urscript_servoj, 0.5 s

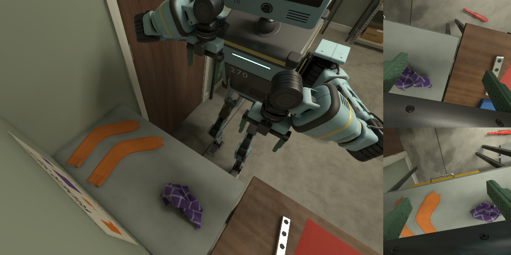R joints 128 28 -62 114 -62 115 -84, 349 -109 1188, 0 0 -100, 0 100 0, 110. L joints 116 38 -65 106 -80 115 -109, 455 184 1113, 0 0 -100, 0 100 0, 110. Torso joints 430. Base. Camera 853 195 1617, -48 -34 -81, -59 81 2
servoj([2.2356, 0.4812, -1.0738, 1.9893, -1.0833, 2.0103, -1.4659]) # right
rq_move(0) # right
servoj([2.0248, 0.6624, -1.1279, 1.8507, -1.4042, 2.0052, -1.9091]) # left
rq_move(0) # left
set_torso([0.430])
set_base([0.000, 0.000, 0.0000])

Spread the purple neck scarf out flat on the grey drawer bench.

servoj([2.2368, 0.4843, -1.0715, 1.9943, -1.0797, 2.0099, -1.4630]) # right
servoj([2.0267, 0.6610, -1.1272, 1.8544, -1.4017, 2.0062, -1.9035]) # left
set_base([0.117, 0.048, 0.0000])
